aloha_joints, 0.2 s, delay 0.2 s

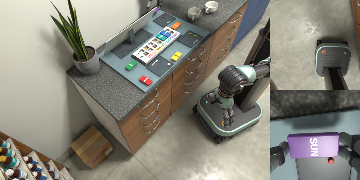R joints 0 57 60 60 -74 139, 365 -661 74, 0 0 -100, -96 -27 0, 67, tips 0 -44 146, 12 40 146, -12 40 147. L joints 20 1 87 1 -108 90, 522 241 125, 0 0 -100, 0 -100 0, 126, tips 0 75 145, 12 -74 147, -12 -74 147. Torso joints 932. Base. Camera 931 496 918, -14 -56 -82, -90 41 -13
[0.358, 0.013, 1.523, 0.012, -1.881, 1.570, 1.00, 0.000, 0.075, 0.145, 0.012, -0.074, 0.147, -0.012, -0.074, 0.147, 0.008, 0.994, 1.053, 1.052, -1.300, 2.424, 0.53, 0.000, -0.044, 0.146, 0.012, 0.040, 0.146, -0.012, 0.040, 0.147, 0.932, 0.000, 0.000, 0.000]

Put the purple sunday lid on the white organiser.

[0.359, 0.014, 1.521, 0.013, -1.880, 1.570, 1.00, 0.000, 0.075, 0.145, 0.012, -0.074, 0.147, -0.012, -0.074, 0.147, -0.444, 1.200, 1.552, 1.205, -1.112, 2.387, 0.41, 0.000, -0.030, 0.144, 0.012, 0.028, 0.145, -0.012, 0.028, 0.146, 0.932, 0.000, 0.000, 0.000]
